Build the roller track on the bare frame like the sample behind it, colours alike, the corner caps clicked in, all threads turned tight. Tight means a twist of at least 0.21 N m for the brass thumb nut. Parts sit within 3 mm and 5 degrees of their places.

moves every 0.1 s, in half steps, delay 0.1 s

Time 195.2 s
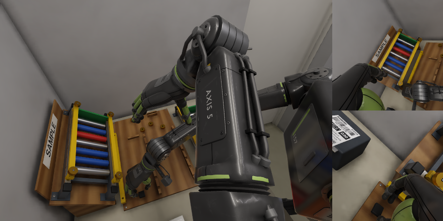C544 R466683322500600500409500459031t515524624i524569625m507570625r490541566l479539559e549631380 L497580325500600501595500470096t515512623i521394624m504394625r487393622l472396602e519557245

hold
hold
R505510502500508500500
R504520500500514500500e499502494
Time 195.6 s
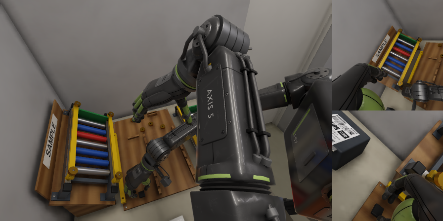C544 R465683322500600500409500459031t515524624i524569625m507570625r490541566l479539559e548631379 L497580325500600501595500470096t515512623i521394624m504394625r487393622l472396602e519557245

R504528500500510500500e498498495
R503526503500506500500e498494495
R503516503e498496496
hold
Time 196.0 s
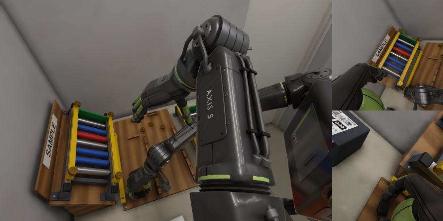C544 R466689322500600500406500466031t515524624i524569625m507570625r490541566l479539559e548631379 L497579325500600501595500470096t515512623i521394624m504394625r487393622l472396602e519557245

hold
hold
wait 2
Rt500505500i500495500m500496500
hold
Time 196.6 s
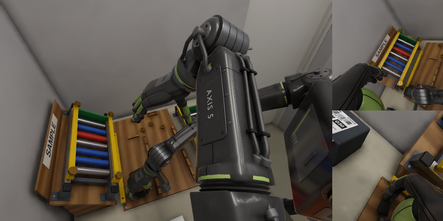C544 R466690322500600500406500466031t515524624i524569625m507570625r490541566l479539559e548631379 L497580325500600501595500470096t515512623i521394624m504394625r487393622l472396602e519557245

Rt500505500i500495500m500496500
R504498500t500504500i500495500m500496500
Rt500499500i500499500m500495500
Rt500501500i500499500m499500500
